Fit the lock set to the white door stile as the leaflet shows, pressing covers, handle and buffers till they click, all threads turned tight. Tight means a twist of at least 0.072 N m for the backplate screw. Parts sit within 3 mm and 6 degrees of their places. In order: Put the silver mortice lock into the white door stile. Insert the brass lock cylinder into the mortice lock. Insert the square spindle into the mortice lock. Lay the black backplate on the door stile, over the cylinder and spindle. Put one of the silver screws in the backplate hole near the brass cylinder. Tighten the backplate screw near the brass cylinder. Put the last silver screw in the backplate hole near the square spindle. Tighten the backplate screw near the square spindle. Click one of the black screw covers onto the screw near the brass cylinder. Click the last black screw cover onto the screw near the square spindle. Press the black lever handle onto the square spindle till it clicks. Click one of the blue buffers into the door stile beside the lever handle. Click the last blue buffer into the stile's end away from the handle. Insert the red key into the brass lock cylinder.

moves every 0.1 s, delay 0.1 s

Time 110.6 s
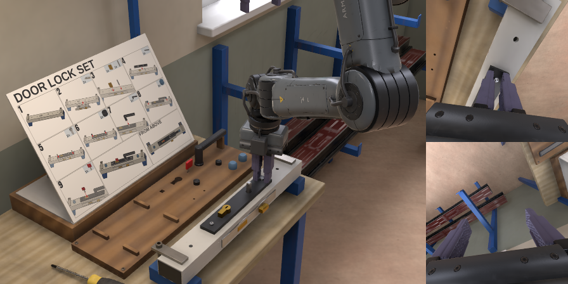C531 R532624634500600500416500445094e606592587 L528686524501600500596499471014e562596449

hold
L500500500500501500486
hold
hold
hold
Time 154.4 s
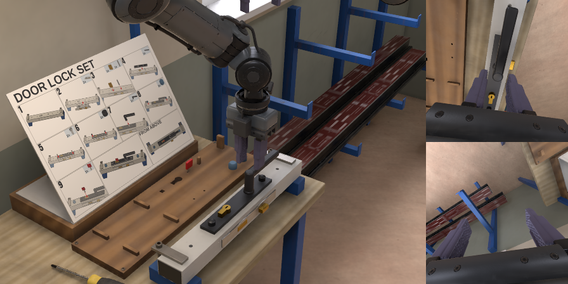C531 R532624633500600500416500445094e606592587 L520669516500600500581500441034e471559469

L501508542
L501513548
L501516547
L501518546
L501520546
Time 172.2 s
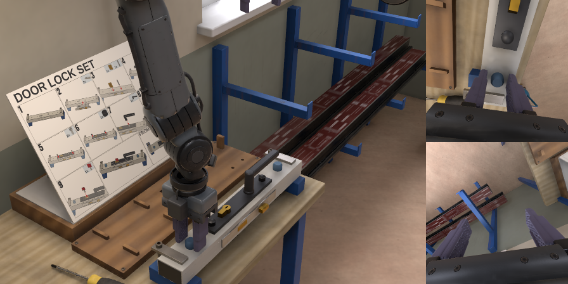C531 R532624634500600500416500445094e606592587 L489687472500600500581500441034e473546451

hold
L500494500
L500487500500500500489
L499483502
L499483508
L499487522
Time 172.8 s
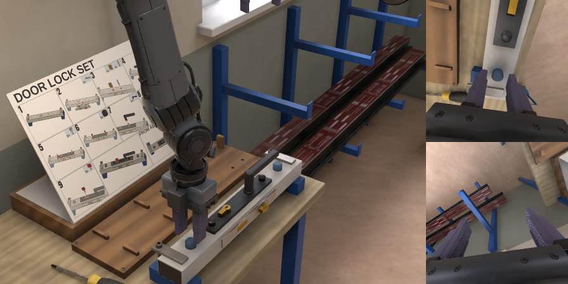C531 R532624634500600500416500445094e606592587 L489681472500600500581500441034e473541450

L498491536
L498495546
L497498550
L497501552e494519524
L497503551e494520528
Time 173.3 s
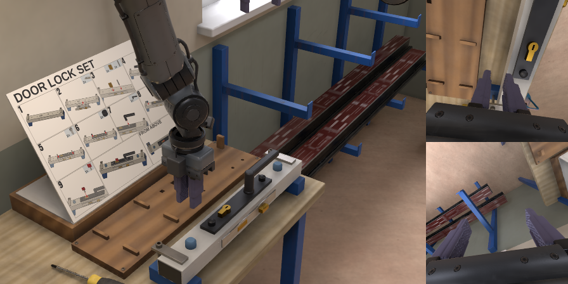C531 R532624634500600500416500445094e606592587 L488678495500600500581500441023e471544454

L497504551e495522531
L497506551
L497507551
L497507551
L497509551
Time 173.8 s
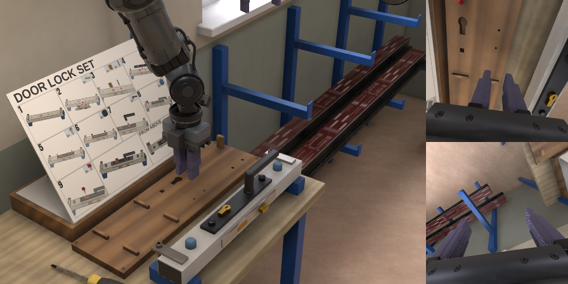C531 R532624634500600500416500445094e606592587 L486681524500600500581500441023e469556471

L497510550
L497511548
L497513544
L498514535
L499513526
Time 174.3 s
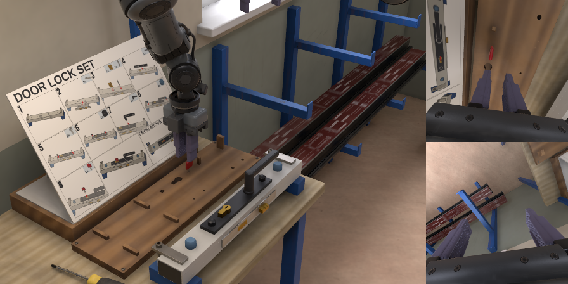C531 R532624634500600500416500445094e606592587 L484687550500600500581500441023e472567493

L499511515
L499508506
L500505501
hold
hold
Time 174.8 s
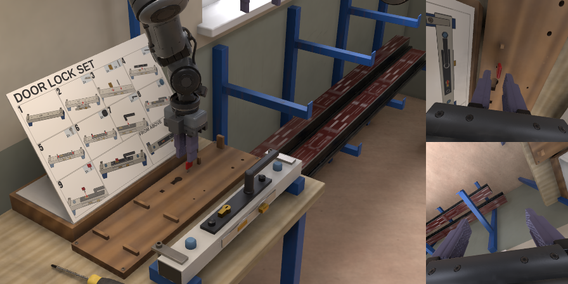C531 R532624634500600500416500445094e606592587 L484692556500600500581500441023e476572501

hold
L499504499
L499508499
L500511499
L500512500
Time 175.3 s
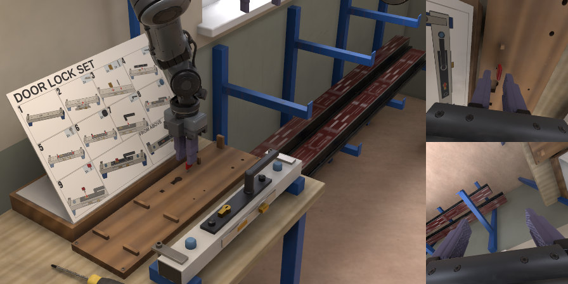C531 R532624634500600500416500445094e606592587 L484694556500600500581500441023e477573502

L500510500
L501507500
hold
L500501500
L499500500500500500477
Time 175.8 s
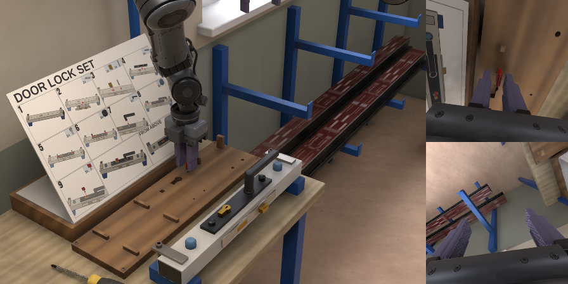C531 R532624634500600500416500445094e606592587 L484698556500600500581500441023e479575504

L500500500
hold
hold
hold
hold
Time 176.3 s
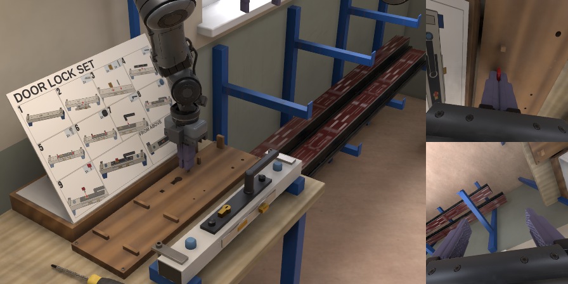C531 R532624634500600500416500445094e606592587 L484698556500600500581500441005e479575504

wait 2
L500494500
L500487500
L499483499
L501481496
L505480487
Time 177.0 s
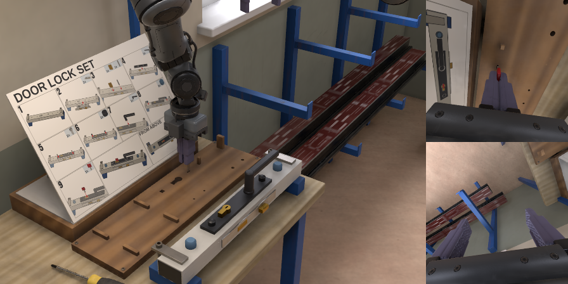C531 R532624634500600500416500445094e606592587 L484693556500600500581500441004e477572502

L509479476
L512480465
L514481459
L516483456
L516484456
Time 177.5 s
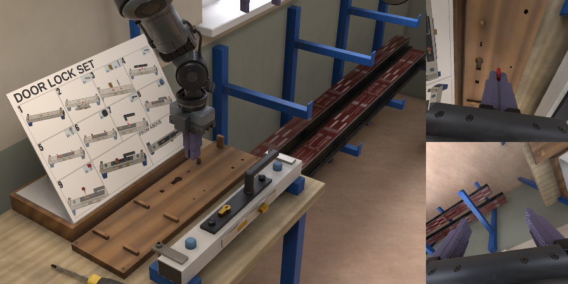C531 R532624634500600500416500445094e606592587 L489682541499600500581500441004e471564486

L516485456
L516487456
L516489455
L516490455
L515492457
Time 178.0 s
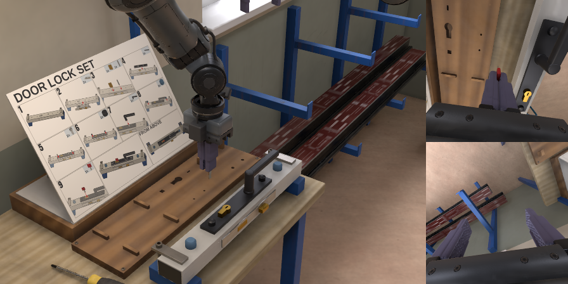C531 R532624634500600500416500445094e606592587 L498674516500600500581500441004e470554467

L514494461
L512498468
L509503476
L505506486
L502506494
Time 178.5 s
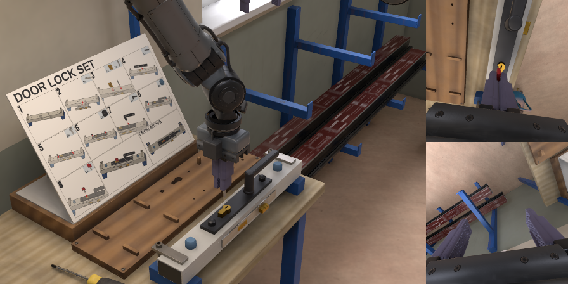C531 R532624634500600500416500445094e606592587 L506672496500600500581500441004e471546455

L501504498
hold
hold
hold
hold
L500504501
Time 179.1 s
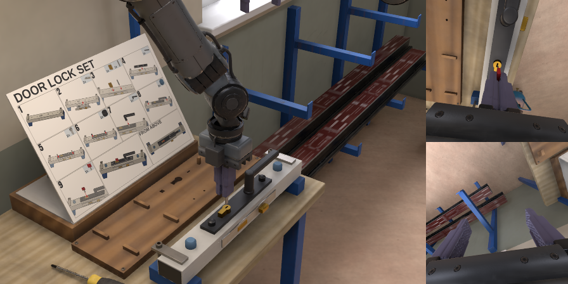C531 R532624634500600500416500445094e606592587 L506674495500600500581500441004e472546455

L500508502501500500500
L500508502
L500506500
hold
L500503499
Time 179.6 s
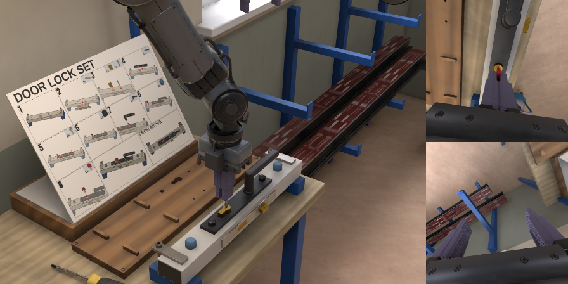C531 R532624634500600500416500445094e606592587 L506676495500600501581501441004e472548456

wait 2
L500502499
L501501499
L501500498
hold
L500502499
L500503500
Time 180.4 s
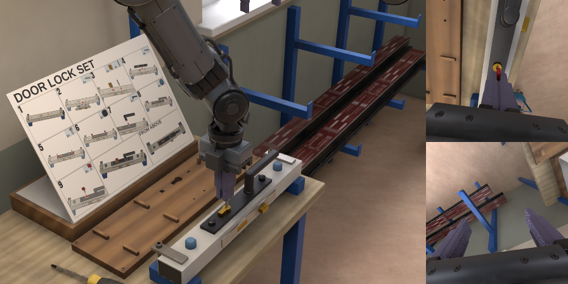C531 R532624634500600500416500445094e606592587 L506676495500600501581500441004e472548456

hold
hold
hold
L500503500
L500507500
L500509500
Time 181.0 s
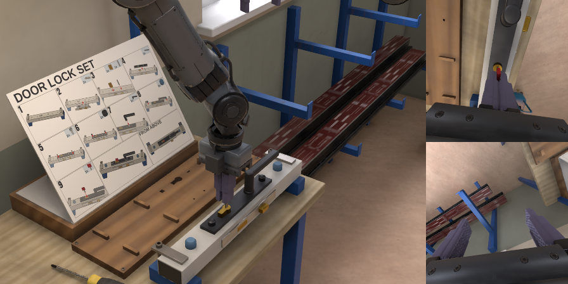C531 R532624634500600500416500445094e606592587 L506678495500600500581501441004e472549456

L500509500
L500508500
L500506500
hold
L501501500
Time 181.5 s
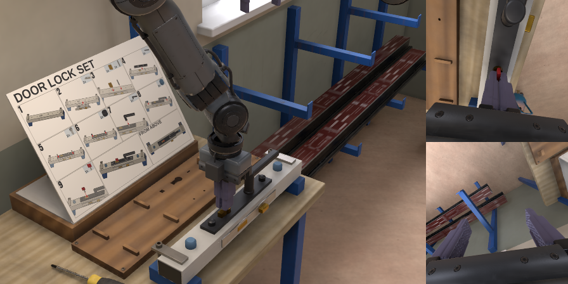C531 R532624634500600500416500445094e606592587 L506682495500600500581500441004e473552458

hold
L500501500
L500501500500500500519
hold
hold
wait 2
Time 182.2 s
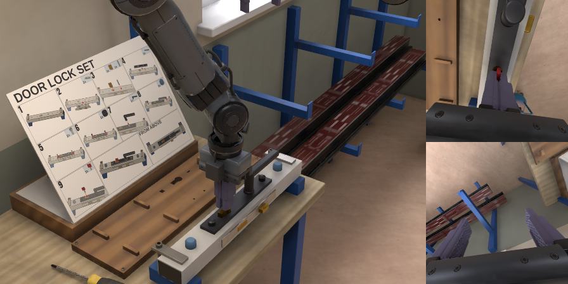C531 R532624634500600500416500445094e606592587 L506682495500600501581501441007e473552458

hold
hold
hold
L500493500
L500486500
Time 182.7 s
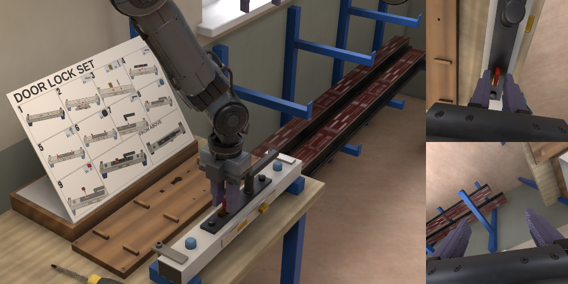C531 R532624634500600500416500445094e606592587 L506682495500600501581501441023e473553458

L499479500
L500473500500500500540
L500468500500500500540
L500467499500500500540
L500470500500500500540
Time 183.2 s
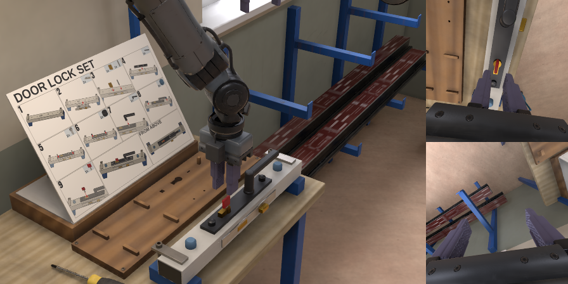C531 R532624634500600500416500445094e606592587 L506669495500600501581501441023e472543453

L500475500500500500540
L500484500499500500536
L500491500
L500496501
hold
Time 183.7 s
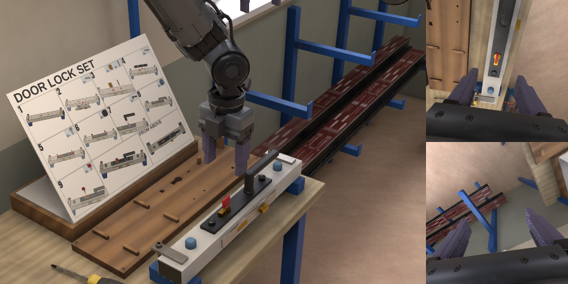C531 R532624634500600500416500445094e606592587 L506657495499600500581500441063e472535449

L500500500
hold
hold
hold
hold
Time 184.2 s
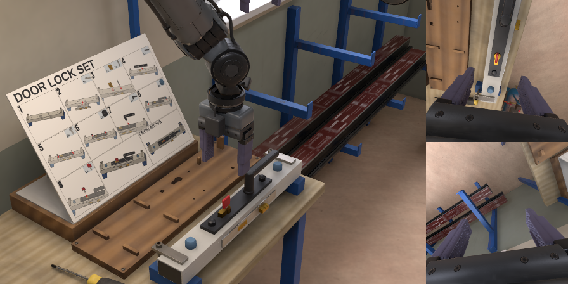C531 R532624634500600500416500445094e606592587 L506657495499600500581500441075e472535449

hold
hold
hold
hold
hold
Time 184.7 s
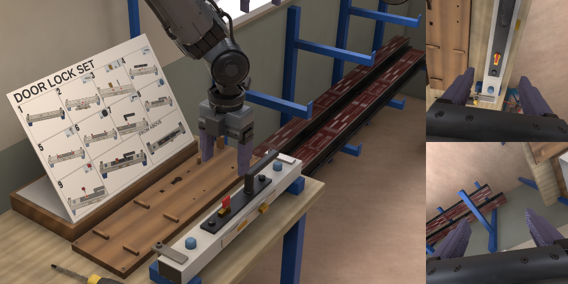C531 R532624634500600500416500445094e606592587 L506657495499600500581500441075e472535449

done
